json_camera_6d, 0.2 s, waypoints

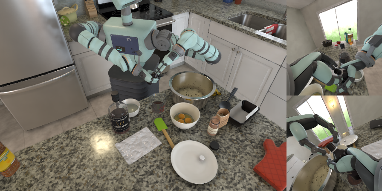R 92 -93 969, 89 3 45, 25 79 -56, 0, tips 31 44 97, 17 31 90, 4 24 62. L 75 -125 911, -48 55 68, 41 -54 73, 28, tips 13 -19 104, 18 -60 105, 4 -60 105. Camera 1687, -5 -75 -66
{"right": {"position": [0.092, -0.093, 0.969], "rotation": [0.374, -0.609, -0.699, 0.252, 0.792, -0.556], "gripper": 0.000, "thumb": [0.031, 0.044, 0.097], "index": [0.017, 0.031, 0.090], "middle": [0.004, 0.024, 0.062]}, "left": {"position": [0.075, -0.125, 0.911], "rotation": [-0.774, -0.633, -0.036, 0.410, -0.542, 0.734], "gripper": 0.028, "thumb": [0.013, -0.019, 0.104], "index": [0.018, -0.060, 0.105], "middle": [0.004, -0.060, 0.105]}}

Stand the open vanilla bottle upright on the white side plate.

{"right": {"position": [0.092, -0.093, 0.969], "rotation": [0.375, -0.609, -0.699, 0.253, 0.792, -0.555], "gripper": 0.000, "thumb": [0.030, 0.051, 0.095], "index": [0.016, 0.026, 0.086], "middle": [0.004, 0.025, 0.056]}, "left": {"position": [0.076, -0.124, 0.911], "rotation": [-0.774, -0.633, -0.036, 0.409, -0.542, 0.734], "gripper": 0.029, "thumb": [0.012, -0.019, 0.104], "index": [0.017, -0.060, 0.105], "middle": [0.003, -0.060, 0.105]}}
